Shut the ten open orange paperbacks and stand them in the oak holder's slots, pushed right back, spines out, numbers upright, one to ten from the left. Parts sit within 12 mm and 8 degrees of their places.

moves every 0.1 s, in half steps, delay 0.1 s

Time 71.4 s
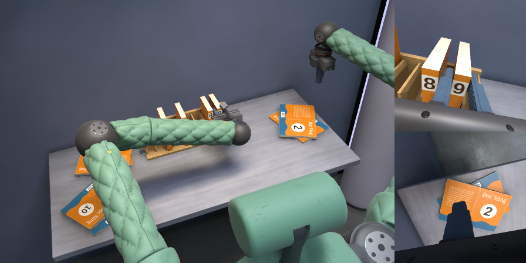C541 R607724574500600500532500405000e678691472 L501732550469521593595501532024e411676447

hold
hold
hold
hold
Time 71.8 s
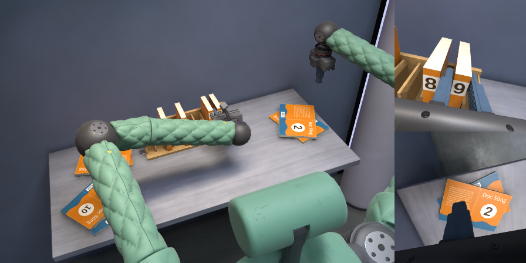C541 R607724574500600500532500405000e678691472 L501732550469521593595501532024e412676447

hold
hold
hold
R481498487500502500500e489496509 L503494484
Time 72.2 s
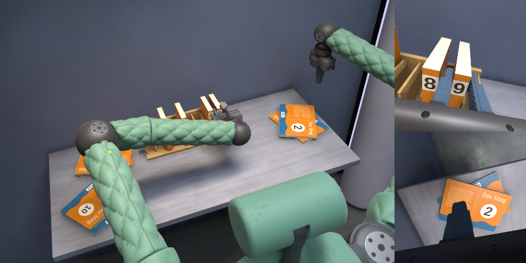C541 R607724574500600500532500405000e678691472 L501732550469521593595501532024e412676447

R458500473500506500500 L509490467
R427502454500510500500 L516484446
R400506439500512500500e476496519 L513482431499500497500
R387510430500514500500 L485488425493496496500
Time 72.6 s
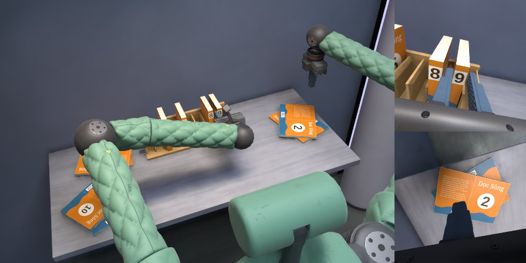C541 R595725567500600500527500404000e678691472 L504731542469521593595501532024e411674447

R382508426501516498500 L445496431485490495500
R379510427500516500500e457494534 L404508440475486492500e427502454
R377512426500516500500e450488536 L375514447468482487476e407506437
R384510426498516499500e445488536 L364516452467482485500e402514428
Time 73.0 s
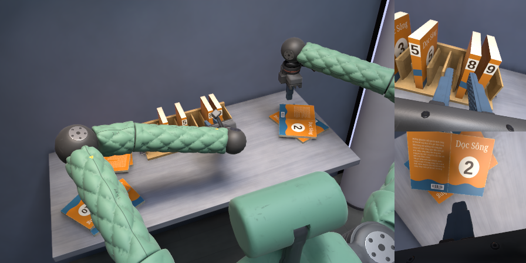C541 R570728552501600501516500401000e671688477 L490731528464535586592500539024e400672439

R382510426498516499500e438490540 L362518451468482483500e401520420
R380508425500516500500e433488543 L361516450468480483500e406520415
R383510426500514500500e428488543 L368516449468482483500e415520414
R383510427500514500500e422488543 L367514449470482481500
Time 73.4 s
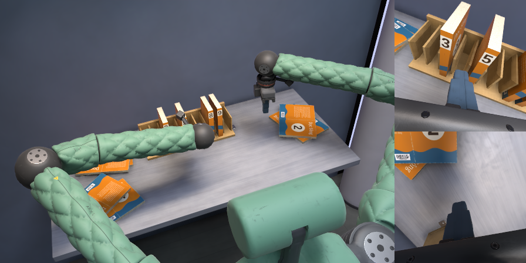C541 R545731537502600500504500400000e660685484 L460735518459559570586500551000e379674421

R383510428500516500500e414486542 L368516449471482480500
R379510427500516500500e407486542 L368514449471480480500
R380510425498516499500e399486542 L366514448472480478500
R383510427497514501500e394488538 L369514449472482478500
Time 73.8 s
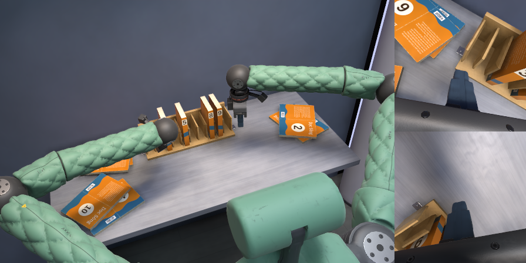C541 R519733522503600500492500400000e643680492 L432739507461577550578500562000e361679399

R382510426500514500500e387488535 L368514449472482476500
R383510428500516500500e384490530 L372512448474482476500
R383510428500516500500e381492527 L374512449477482475500
R383512427500516500500e374494523 L371512450475480475500
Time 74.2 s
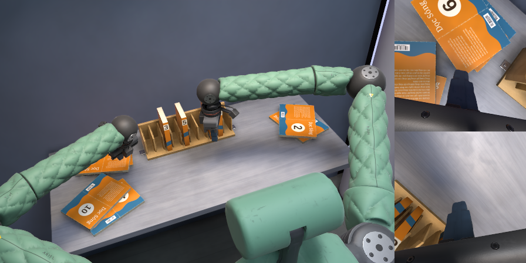C541 R494736506504600499481500402000e621676498 L404743496471591528569500572000e350685379

R383510426500516500500e374494516 L373510450477480473500
R385512427499516502500e370498511 L377508452477482473500
R387510430499514502500e374498504 L390506456481484476500
R387510428499514502500e368502497 L417502465485488482500
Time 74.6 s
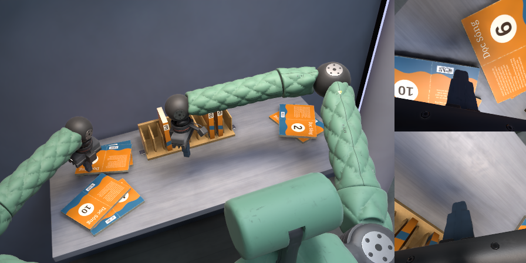C541 R468739491504600499469500405000e595673501 L376746486488599509559499581000e344691362

R387510428500516500500e365506492 L446500478491492489500
R387510430500516500500e365506486 L478498490496496494500
R385510429500514500500e364508479 L495496496
R387510430499514502500e368512472
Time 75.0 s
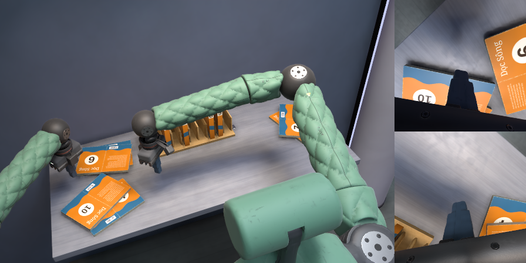C541 R443742476505600498459500409000e567671499 L366747482496600503554499584000e342694356

R383510427499516502500e366514465
R389510428500516500500e370518460
R396508433500514500500e379520457
R420506449499510502500e407520464
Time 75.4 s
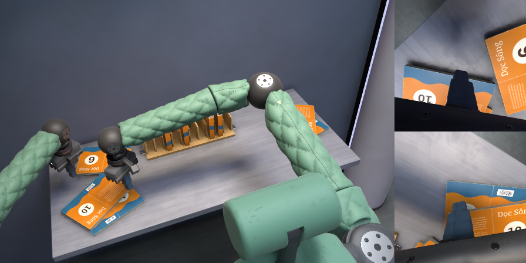C541 R418745460505600497449500414000e541672492 L366746482496600503554500584000e342694356

R450502468501506503500
R479498487
R496496494
hold
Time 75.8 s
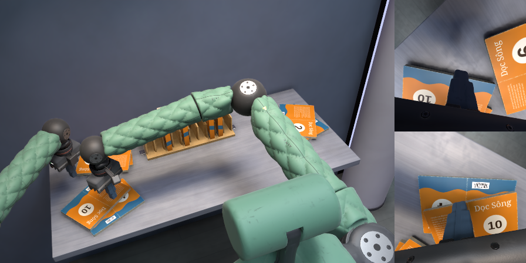C541 R408746454505600498445500416000e528673486 L366746482496600503554500584000e342694357

hold
hold
hold
R506496500 L504496499
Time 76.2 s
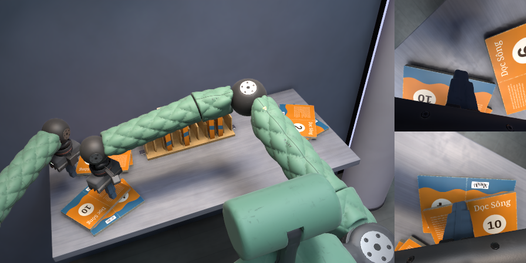C541 R408746454504600497445500416000e528673486 L366746482496600503554500584000e342694356

R508498501 L506496500
hold
hold
R503496499
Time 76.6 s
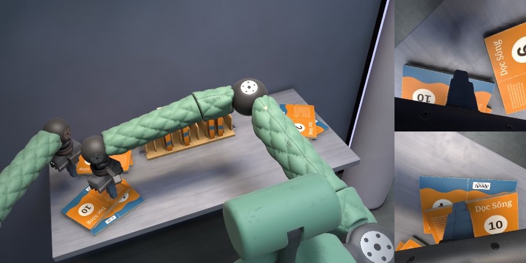C541 R409746455504600497445500416000e528673486 L367746482496600503554500584000e342694357

hold
R502500501 L505500498
R500516500 L511514493
R500532500 L514532490
R498546499498500499500 L512546489
R498552499e480538502 L511550491
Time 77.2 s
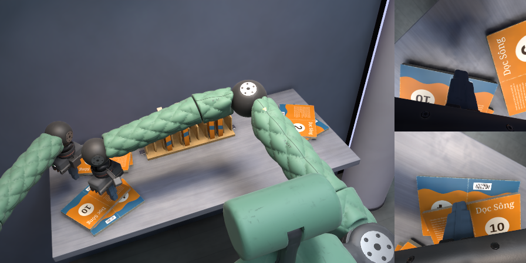C541 R408750455504600498445500416000e528675487 L368750481496600503555500584000e342695356

R500548500 L508546496
R503538499 L505538498
R502526501 L505526498
R499514502 L506514496
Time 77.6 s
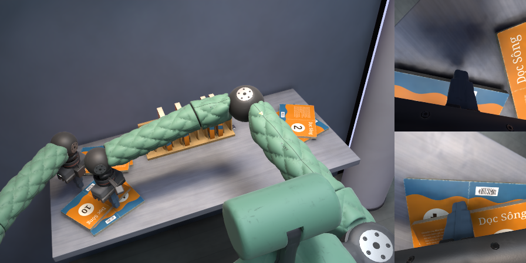C541 R408761455505600497445500416000e526681488 L369761480496600503554500584000e341699356

R497504503 L508504494
R494500504 L511498493
R494496504 L511496493
R495494502 L508492494
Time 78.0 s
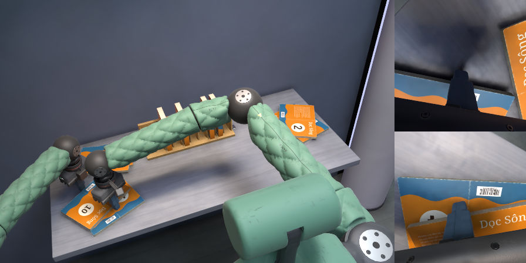C541 R407763456505600497446500416000e525682488 L370763479496600503554500584000e341700355

R497484503 L508484496
R497472503 L510472497
R499454502e492486491 L510454497e503486510
R499442502 L510442495e504482508
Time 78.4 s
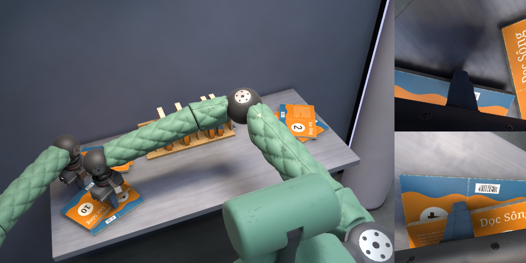C541 R406761456505600496445500416000e525682487 L370761479495600503554500584000e341699355

R499430504 L508432494e504482508
R497432503 L508432496498500499500
R497440503 L509440499
R499450504 L509450499
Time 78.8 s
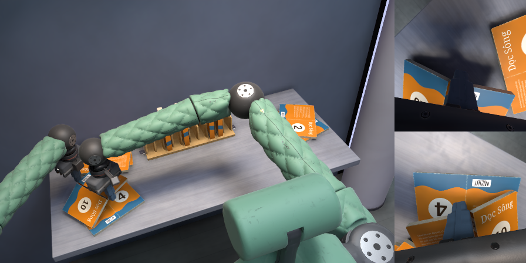C541 R406749456505600496445500416000e526675486 L370749479495600503554500584000e342695355

R499462504 L508464496
R499474502 L508474496
hold
R499492502
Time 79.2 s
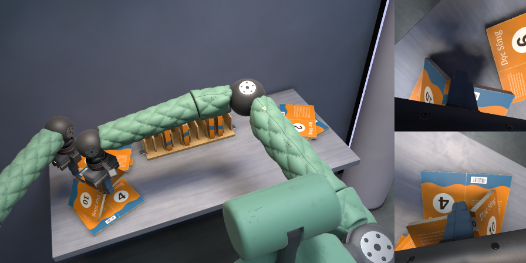C541 R406741456505600496445500416000e527672485 L370741479495600503554500584000e342693355

hold
hold
L505494498
R500494500
hold
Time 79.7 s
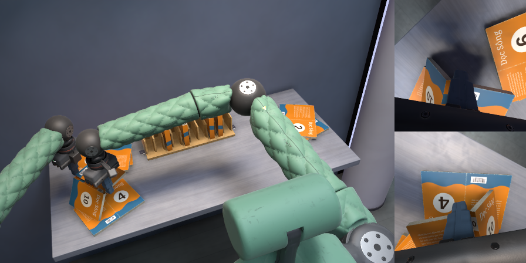C541 R406741456505600496445500416000e527672485 L370741479495600503554500584000e342693355

hold
hold
R503496499 L500496500
R510496495 L494496504
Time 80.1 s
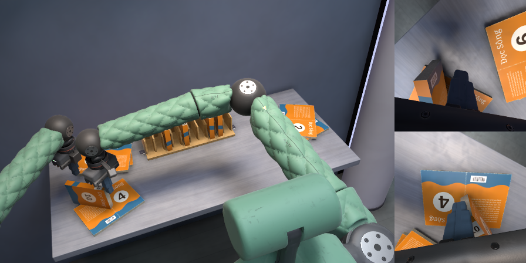C541 R406741456505600496445500416000e527672485 L371741479495600503554500584000e342693355

R514496490502500501540 L491492508
R507496485500500500540 L494474506
R498496482500500500540 L497454503
R493498483500500500540e476506490 L497450501e505484510
